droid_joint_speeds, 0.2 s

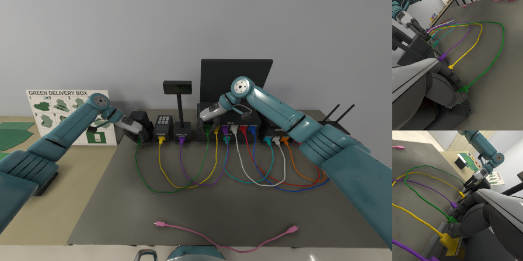R joints 74 21 -61 71 92 -75 -52, 544 -49 113, 3 4 -100, -4 100 4, 10, tips 16 34 124, 22 59 125, 4 59 125. L joints 62 36 -44 60 91 -88 -81, 545 269 41, 2 0 -100, 5 100 0, 10, tips 16 -33 124, 22 -58 125, 4 -59 125. Torso joints 312. Base. Head 0 46. Camera 145 0 520, 70 0 -71, 0 -100 0

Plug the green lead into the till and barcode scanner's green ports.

[-0.01, 0.00, 0.03, -0.06, -0.03, 0.06, -0.31, 1.00, -0.004, 0.000, -0.005, -0.002, -0.001, 0.000, 0.000, 0.000, 0.000, 0.06, -0.08, 0.00, -0.18, -0.04, 0.03, -0.34, 1.00, -0.004, -0.006, 0.000, -0.003, 0.005, 0.000, 0.001, 0.006, -0.001, 0.000, -0.002, 0.000, 0.00, 0.00, 0.00]
